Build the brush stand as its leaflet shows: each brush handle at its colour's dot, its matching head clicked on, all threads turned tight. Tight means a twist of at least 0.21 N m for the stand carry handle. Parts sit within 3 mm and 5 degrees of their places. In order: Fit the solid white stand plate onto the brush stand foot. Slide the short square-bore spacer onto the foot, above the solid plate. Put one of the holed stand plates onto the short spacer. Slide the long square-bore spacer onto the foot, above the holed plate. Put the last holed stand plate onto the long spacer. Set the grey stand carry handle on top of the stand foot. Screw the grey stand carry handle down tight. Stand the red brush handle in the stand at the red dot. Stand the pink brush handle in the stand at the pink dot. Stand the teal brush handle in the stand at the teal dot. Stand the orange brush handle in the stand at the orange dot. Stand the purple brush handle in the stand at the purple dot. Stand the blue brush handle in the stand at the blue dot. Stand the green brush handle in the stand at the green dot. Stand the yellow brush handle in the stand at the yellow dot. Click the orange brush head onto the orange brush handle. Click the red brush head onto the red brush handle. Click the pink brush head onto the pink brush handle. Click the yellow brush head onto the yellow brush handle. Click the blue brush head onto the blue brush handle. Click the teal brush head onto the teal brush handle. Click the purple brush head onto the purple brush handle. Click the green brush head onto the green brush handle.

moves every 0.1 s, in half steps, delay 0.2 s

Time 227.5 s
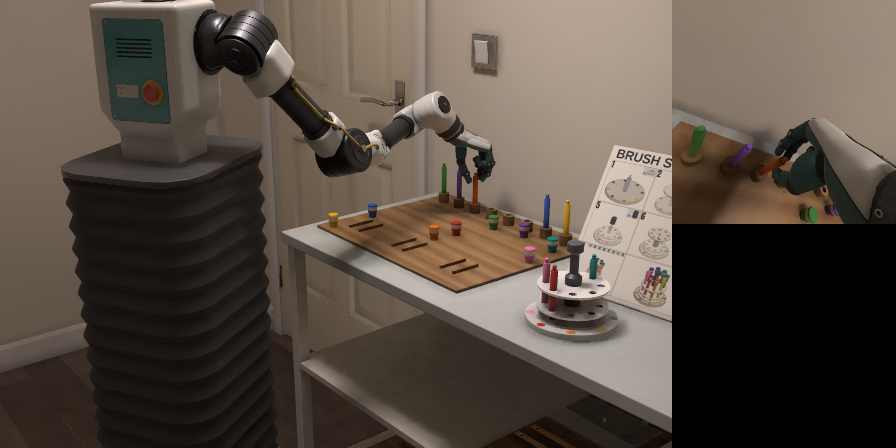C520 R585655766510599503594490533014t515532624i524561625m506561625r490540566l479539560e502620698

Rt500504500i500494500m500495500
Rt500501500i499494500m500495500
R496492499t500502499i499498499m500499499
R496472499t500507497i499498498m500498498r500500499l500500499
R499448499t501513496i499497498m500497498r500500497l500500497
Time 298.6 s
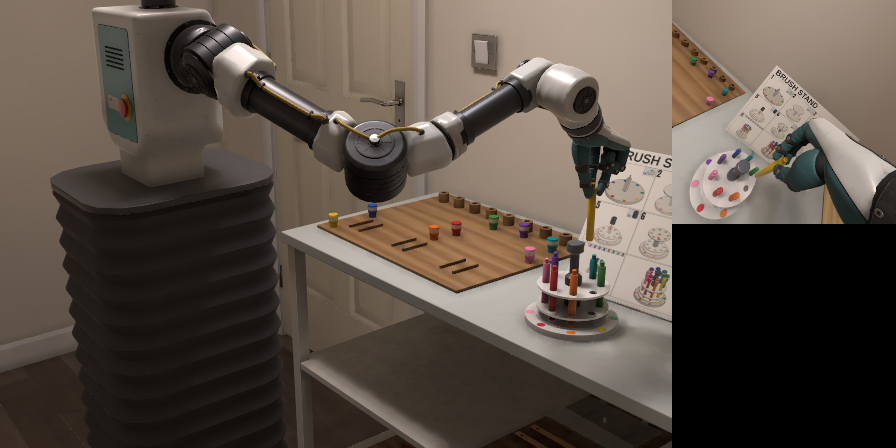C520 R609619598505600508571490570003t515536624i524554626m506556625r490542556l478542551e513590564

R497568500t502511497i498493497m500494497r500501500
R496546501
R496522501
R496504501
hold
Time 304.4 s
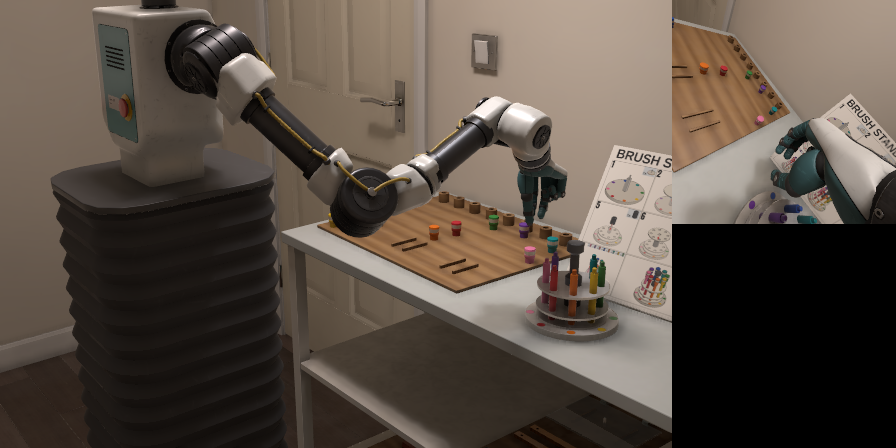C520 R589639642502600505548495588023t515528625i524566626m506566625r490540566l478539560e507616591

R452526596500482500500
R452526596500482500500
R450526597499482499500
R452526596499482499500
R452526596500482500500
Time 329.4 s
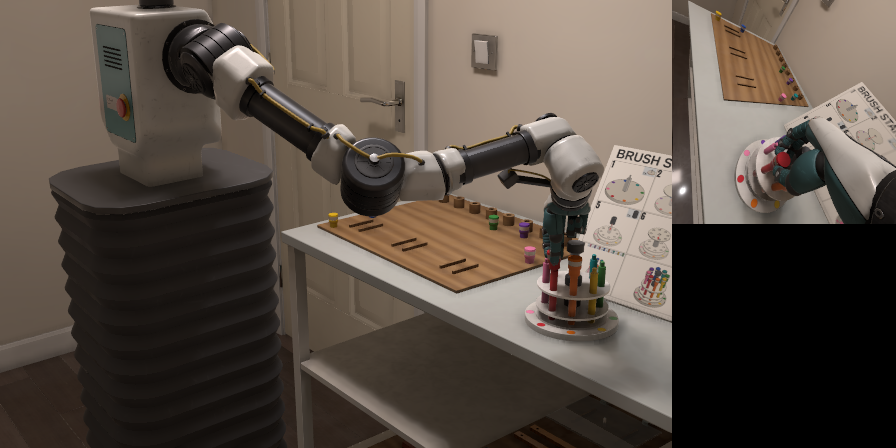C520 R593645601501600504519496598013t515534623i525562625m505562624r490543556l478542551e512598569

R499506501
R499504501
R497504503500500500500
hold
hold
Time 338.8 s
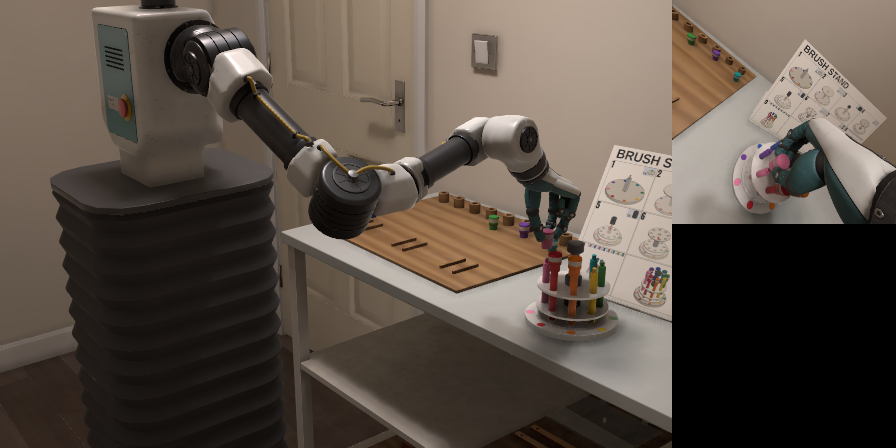C520 R591638610503600502583497556014t515532624i524561625m505561625r490543556l478542551e500600557

hold
R499496501
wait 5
R499498501
R499504501
R499508501
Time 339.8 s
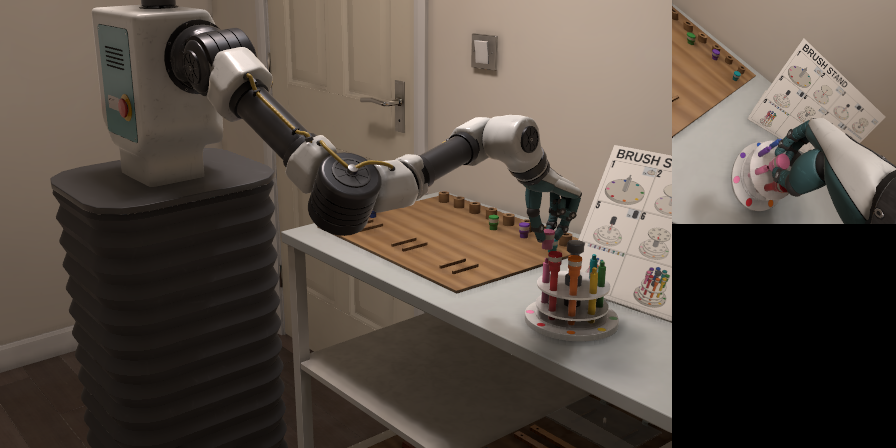C520 R592638610503600502583497556014t515532624i524561625m505561625r490543556l478542551e500600557

R500508503
R500506503
R499506501
R499508501
R497508500
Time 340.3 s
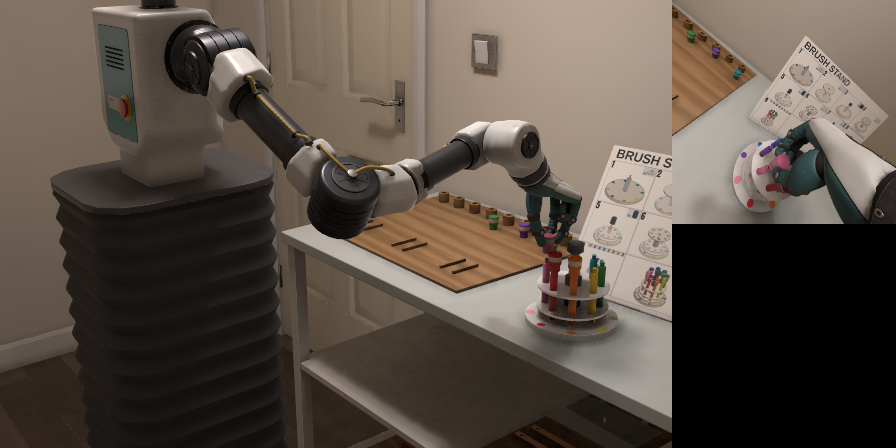C520 R592640610503600502583497556014t515532624i524561625m505561625r490543556l478542551e500602559

R499508501
R499508501
R499508501
R497508500
R497508500
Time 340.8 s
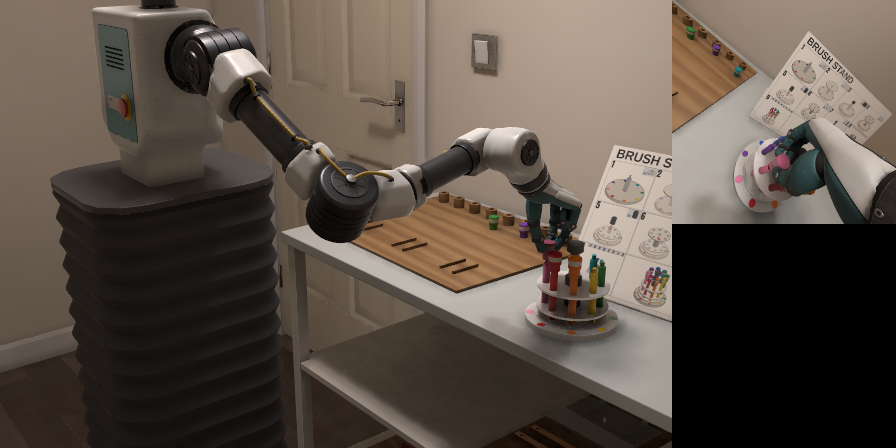C520 R592643610503600502583496556014t515532624i524561625m505561625r490543556l478542551e499604560

hold
R499496501
hold
hold
hold
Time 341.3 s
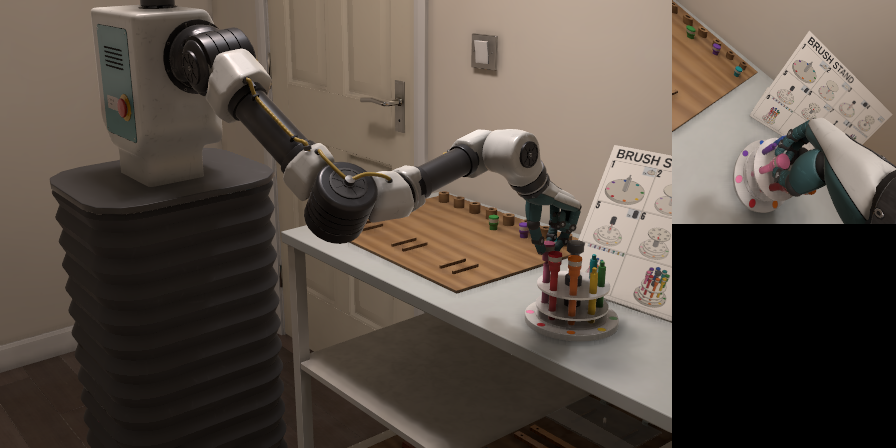C520 R592643610503600502583496556014t515532624i524561625m505561625r490543556l478542551e499604560

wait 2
Rt503532486i497482493m500484492
Rt503533484i496481492
Rt503535484i496480492m500482491
R497500500
R497506500
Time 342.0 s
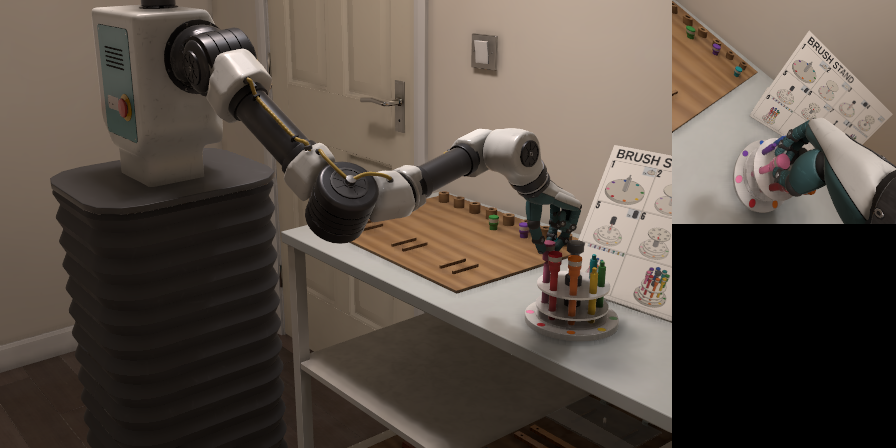C520 R592643610503600502583497556013t514532624i523561625m504561625r490543556l478542551e499604560

R497514500500500503500
R496520499
R497526497
R497532497
R497534497499502504500t505535483i497481492m501484492
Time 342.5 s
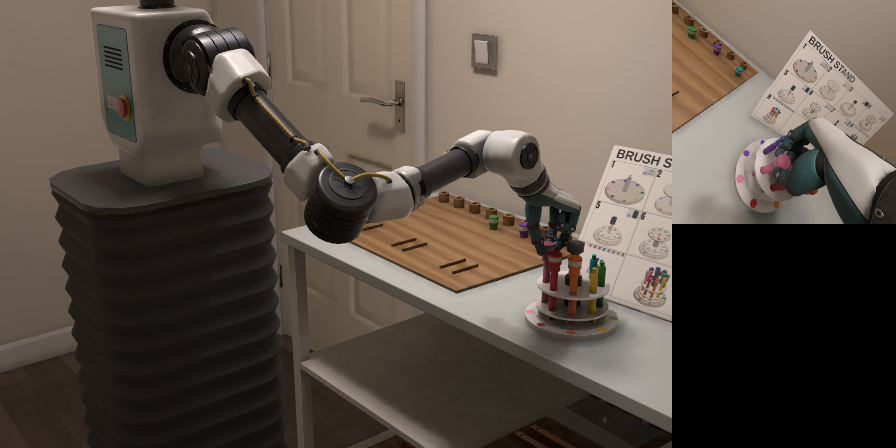C520 R592644610503600502582496556013t514532624i523560625m504560624r490543556l478542551e499605561

R497534497
hold
R497526497499500504500
R497524497
R499512499499500501500
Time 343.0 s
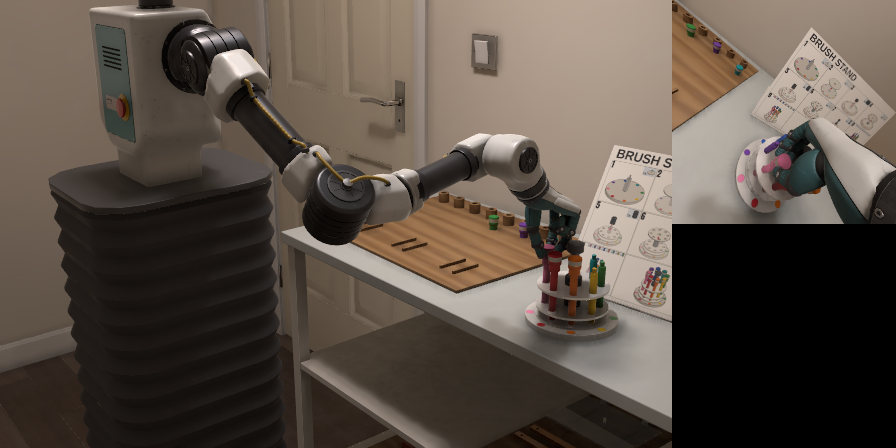C520 R592646610503600502583496556012t514533623i523560625m503560624r490543556l478542551e499606561

R499500501
R500498503500500500500
hold
hold
hold
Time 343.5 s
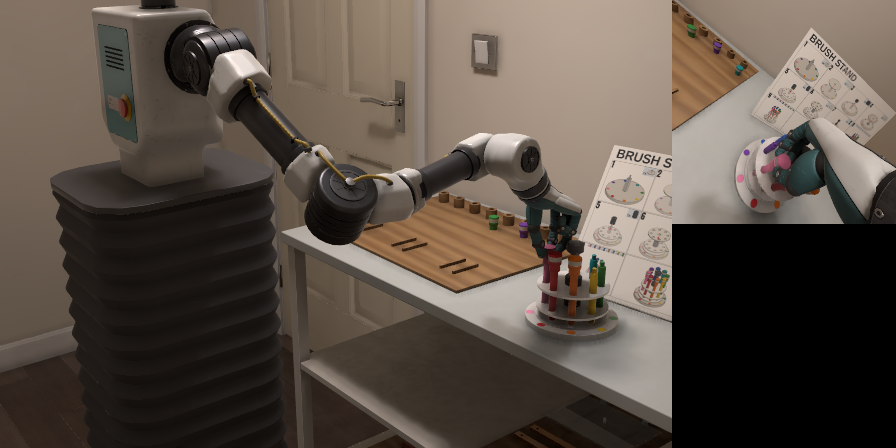C520 R592645610503600502582496557012t515533624i523560625m503560624r490543556l478542551e499605560

Rt503527489i498485495m502487495
Rt501510497i500495498m501496498
Rt500499500i500501500m500501500
Rt500497500i499503500m499503500
Rt500495500i499505500m499504500
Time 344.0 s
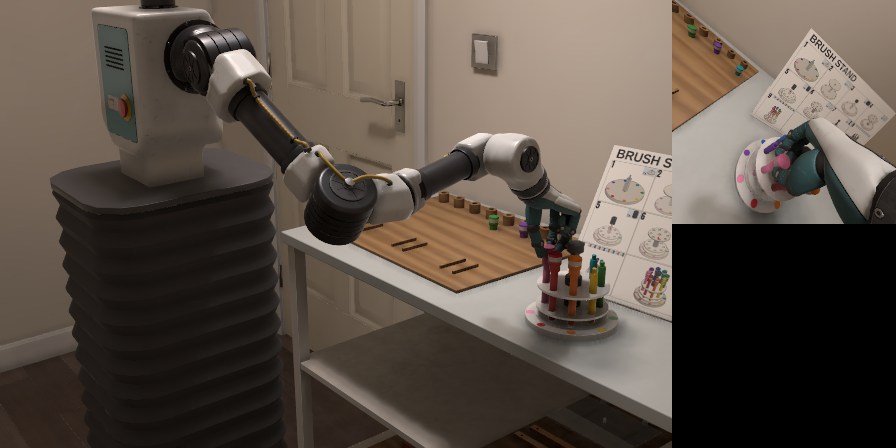C520 R592645610503600502582496557015t516531624i524562625m504561624r490543556l478542551e499605561

R499496501t500494500i500506500m501507500r500500503l500498504
R499472501m502505501r500499504l500499503
R494448506t500498501i501502500m503502501r500498507l501498506
R479444524r500499504l501500503
R459456547500498500500t500501500r500501503l500500503
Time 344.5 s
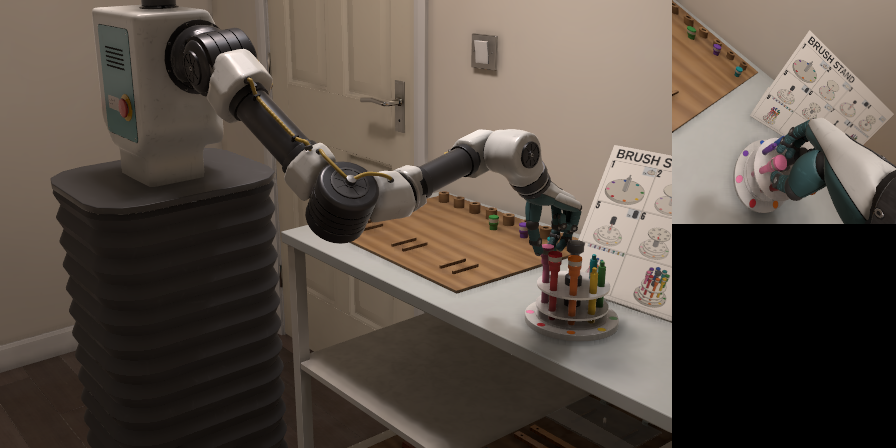C520 R592640611503600502582496557029t515525624i523568626m505568625r490541560l478540555e500602559

R445476564500494500500r500500502l500500502
R436494575500494500500l500499503
R435502579500494500500l501499502
R438506576500494500500r500499501
R450516561r500499501
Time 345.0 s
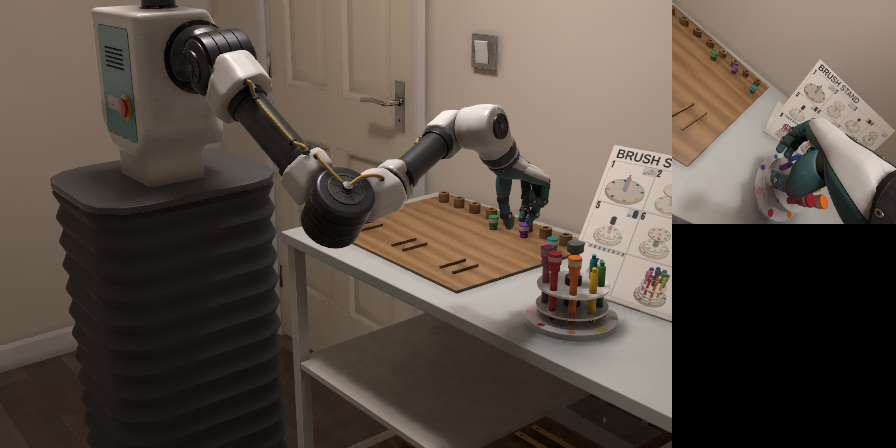C520 R578636627503600502580496560027t515526624i524568625m506568625r490541564l478539559e496610564

R465526541499496501500r500499501
R482518521r500500501
hold
hold
hold
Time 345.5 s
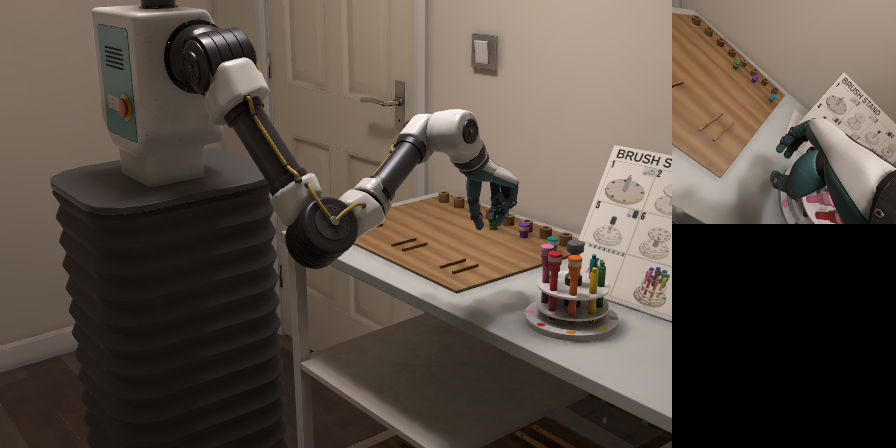C520 R570640637503600502578497562027t515526624i524568625m506568625r490540566l479539560e491622575

B500501501
B499506508
B498515520
B496525534
R493494510500500500500 B494535547
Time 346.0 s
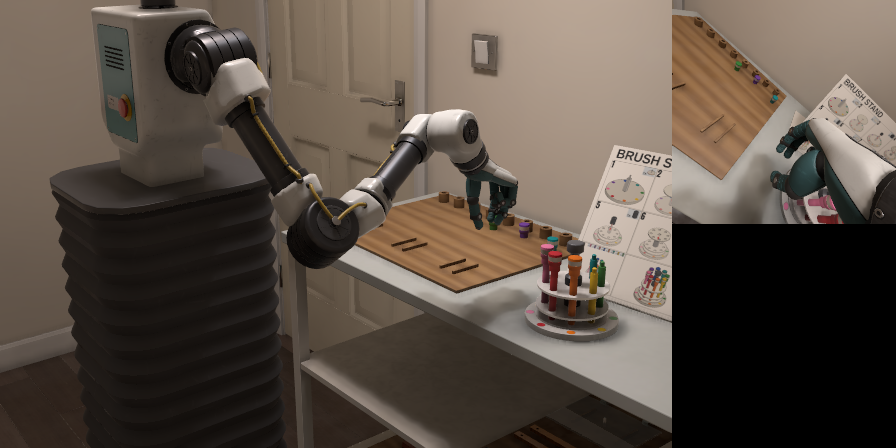C520 R569640642502600502577497564027t515526624i524568625m506568625r490540566l479539560e491622580

B493543558
B491549566
B490552570
B490553572
B490551570
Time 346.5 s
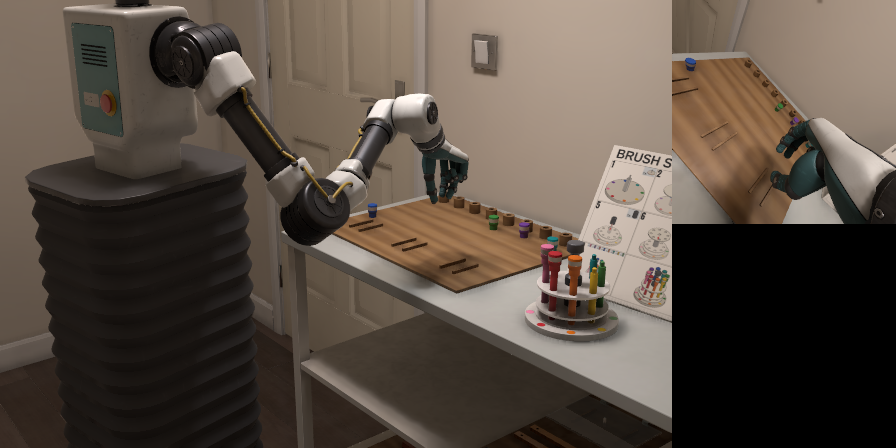C520 R546640693501600502560497580027t515526624i524568625m506568625r490540566l479539560e485622613

B491548566
B492542558
B494535547
B496527536
B498516522
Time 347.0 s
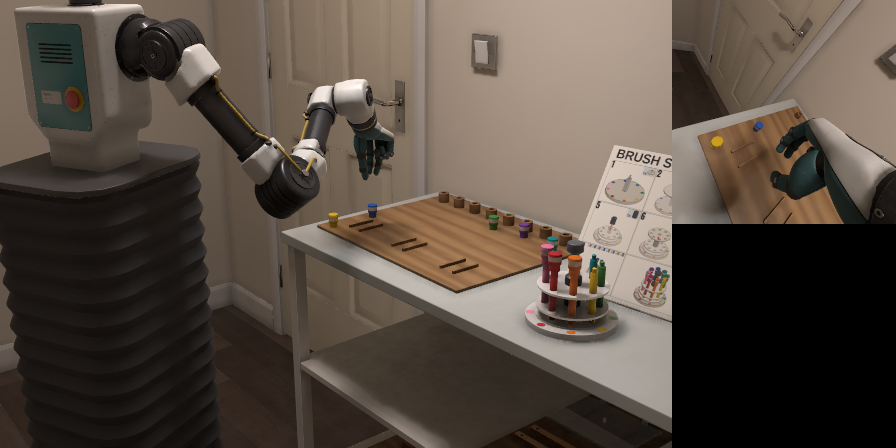C520 R512640737501600502540497592027t515526624i524568625m506568625r490540566l479539560e473621644

hold
hold
R501502499t500498500i500501500m500502500 B500500500
R483512506t500497500i500503500m500503500
R459524515
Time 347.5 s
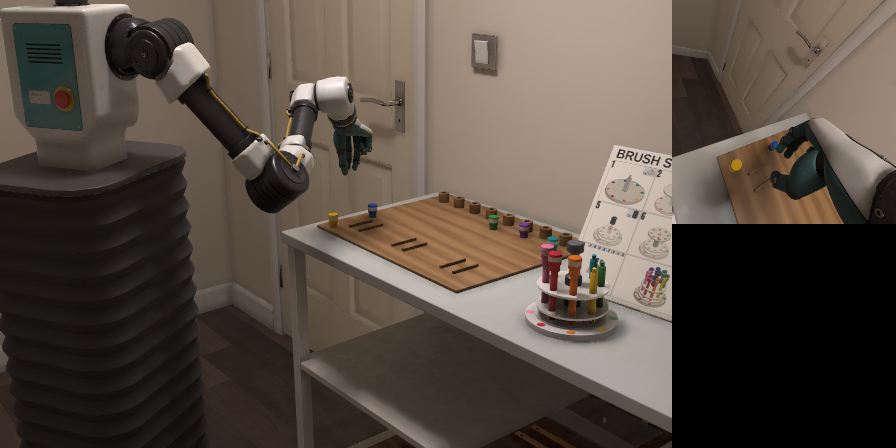C520 R507641743501600503536497593028t515525624i524568625m506568625r490540566l479539560e470621650

R450546518501498499500
R458568514
R473578507
R490574501
R497560500
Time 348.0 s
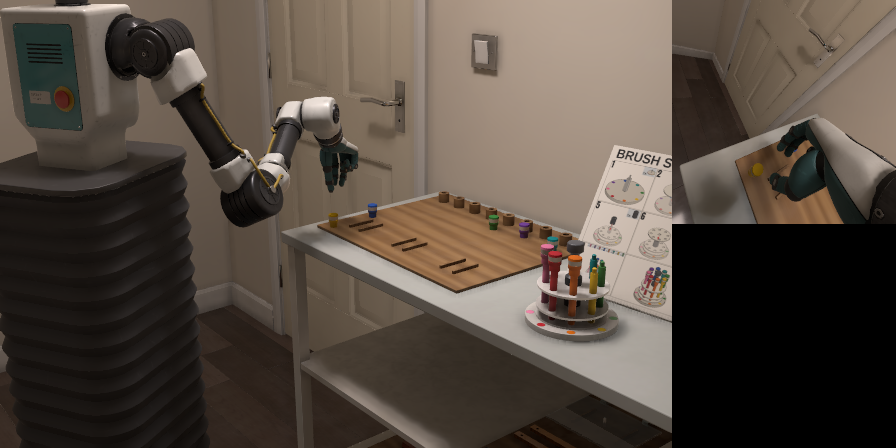C520 R496655747501600504535496593033t515523624i524571626m506571625r490540566l479539560e453632655

R499538501
R497518500
hold
hold
R499496501
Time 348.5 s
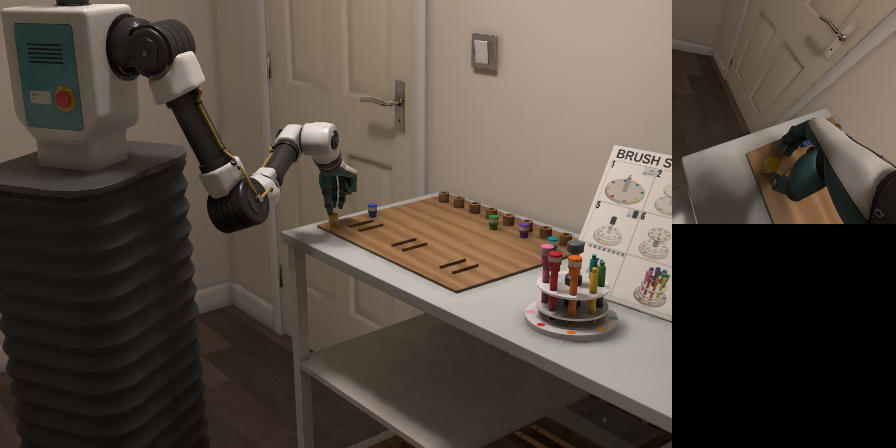C520 R496665747501600504535496594033t515523624i524571626m506571625r490540566l479539560e449634655

R499498501
R496510501
R494522503499498499500
R494524503
R497520503
hold
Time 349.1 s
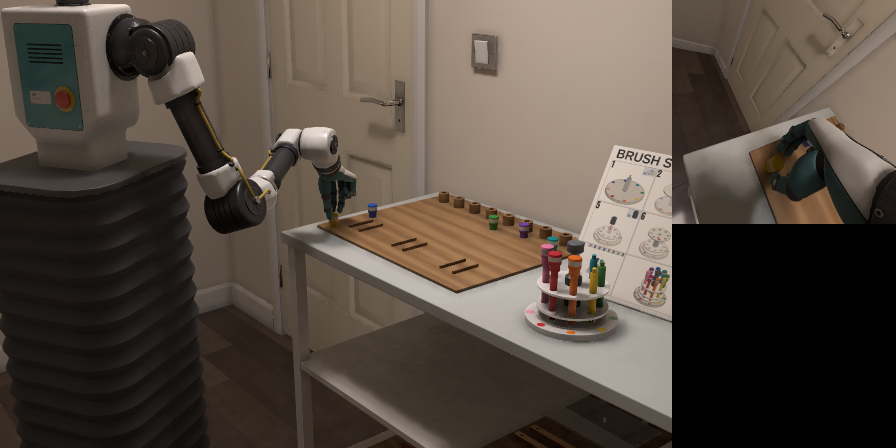C520 R496669747501600503534497594033t515523624i524571626m506571625r490540566l479539560e447635656

R499502499
hold
hold
Rt500505500i500495500m500495500
R499496501500502500500
Ri500494500m500495500
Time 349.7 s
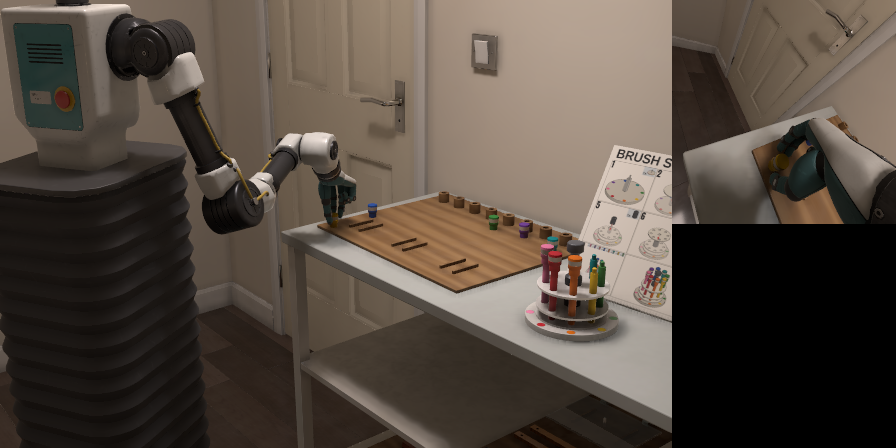C520 R496671747501600503534497594033t515523624i524571626m506571625r490540566l479539560e446635656

R497496500500500500500t500504500i500494500m500495500
Ri500494500m500495500
Rt500503500i500494500m500495500
Rt500499500i500498500m500499500
R499494501t501510497i499495498m500496498r500500499l500500499
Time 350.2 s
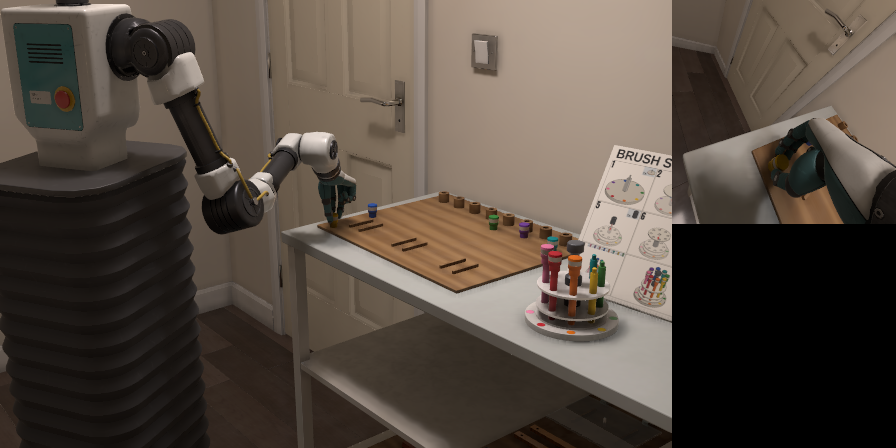C520 R496671747501600503535497594019t515528624i524562626m506563626r490540566l479539560e446635656

R499472501t502522493i498491496m500491495r500500497l500500497
R499444501t503529489i498487495m500488494l501500497
R497416500r500500497
R499398499i498486495m499487494r500500497l501501497
R503392500500498500500t502526490
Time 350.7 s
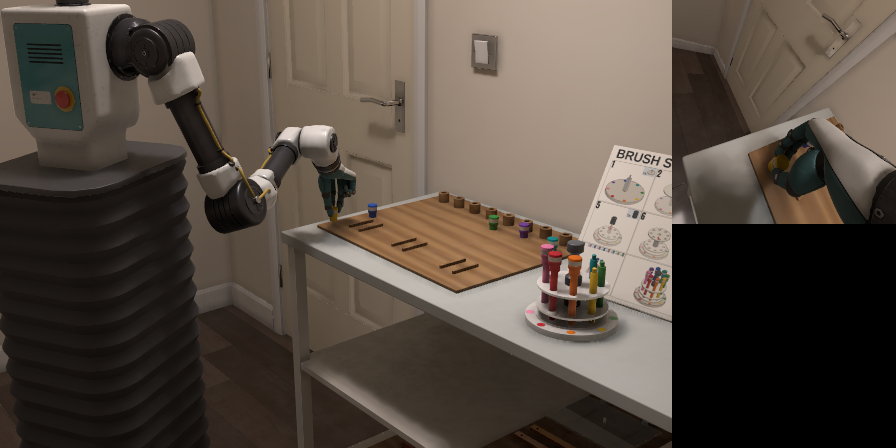C520 R496663747501600503535497594015t516531624i524560625m507561625r490540563l479539557e450633655

R508392503500496500500r500500497
R525398506500492500500r500500497l500500498
R542408509500486500500
R551424509500484500500
R549442507499486501500t503526490r499501498l500501498
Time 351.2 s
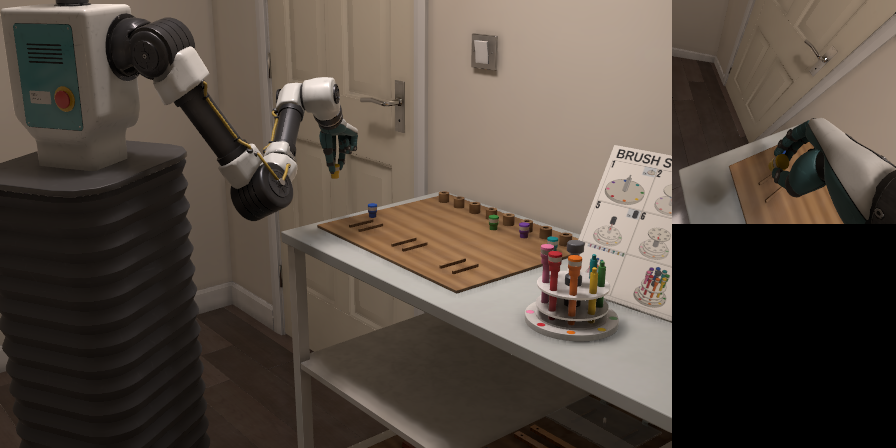C520 R500635748502600503531496595014t515531624i525560625m506561625r491540559l479540553e468623657

R530468504500492500500
hold
hold
Rt504526490r500502499l500501499
R497496500
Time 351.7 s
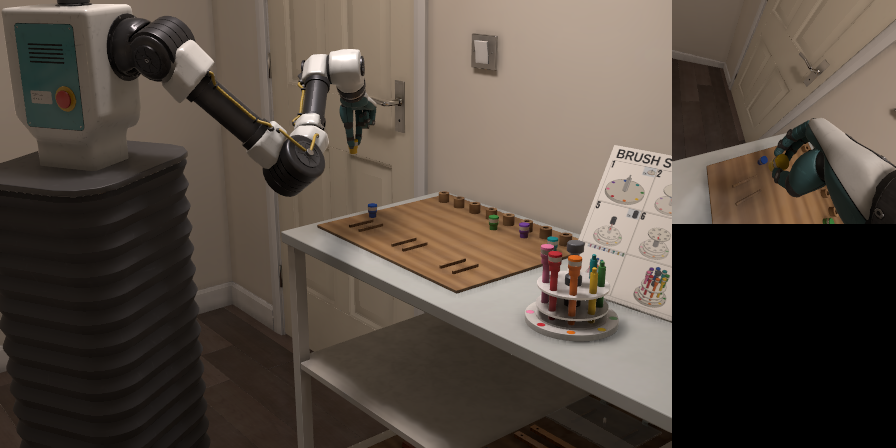C520 R509626749501600503523497597014t515531624i525560625m506561625r490541557l479541551e477615658

hold
B500499499
B500495497
B499490494
B499486490
